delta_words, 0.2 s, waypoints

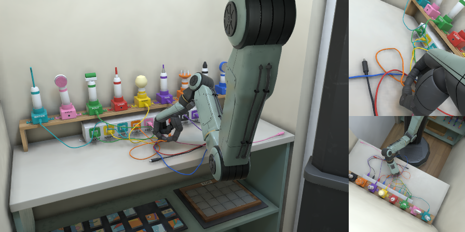R -36 502 1071, -2 100 -6, -95 0 32, 0, tips 23 48 129, 26 61 130, 8 52 84, -13 49 75. Base. Camera 533, -1 35 94, 100 2 0

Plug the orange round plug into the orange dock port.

R right 9 down 1 near 23 tipaway 0 open 1t503525483i505478482m500500496r500500497 B500500500
